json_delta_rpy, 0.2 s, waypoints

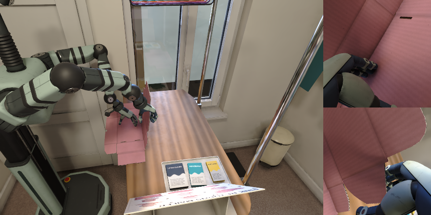R 565 -99 1038, -17 -7 -98, 92 35 -18, 45, tips 13 11 105, 18 68 105, 3 68 105, -11 68 102. L 468 69 878, -6 2 -100, -96 26 6, 81, tips 16 10 104, 18 -88 105, 3 -88 105, -11 -90 102. Base. Camera 491 -814 1661, 17 78 -60, 98 -20 1

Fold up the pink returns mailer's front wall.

{"right": {"position": {"x": -38.3, "y": -1.8, "z": 2.5}, "rotation": {"roll": 0.3, "pitch": -0.4, "yaw": 6.0}, "grip": 0.53, "thumb": {"thumb_x": 0.2, "thumb_y": -0.1, "thumb_z": -0.3}, "index": {"index_x": 0.0, "index_y": -3.0, "index_z": 0.0}, "middle": {"middle_x": 0.0, "middle_y": 0.4, "middle_z": 0.0}, "ring": {"ring_x": 0.0, "ring_y": -0.2, "ring_z": 0.0}}, "left": {"position": {"x": -2.0, "y": 2.4, "z": -6.7}, "rotation": {"roll": 0.5, "pitch": 1.4, "yaw": 0.1}, "thumb": {"thumb_x": -2.4, "thumb_y": 1.0, "thumb_z": 0.1}, "index": {"index_x": 0.1, "index_y": -1.4, "index_z": -0.1}, "middle": {"middle_x": -0.8, "middle_y": 0.8, "middle_z": 1.5}}}
